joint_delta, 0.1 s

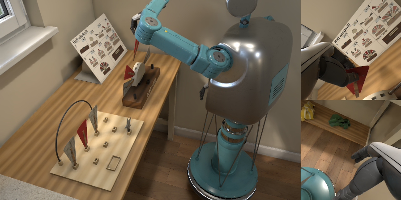R joints -20 12 -26 129 6 -75 19, 224 -82 693, -36 19 -91, 92 26 -30, 96, tips 15 -12 123, 21 106 124, 4 106 125. L joints 125 29 -97 95 72 -101 85, 569 187 1126, 0 14 -99, -88 -46 -7, 0, tips 15 -41 124, 21 -51 125, 4 -54 125. Torso joints 267. Base. Camera -353 1062 1736, 53 -55 -65, -73 -68 -2

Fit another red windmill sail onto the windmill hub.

R500500501497502502500500 L480379483400492490497500t502484493i499511495m501504497 T501 B500500500
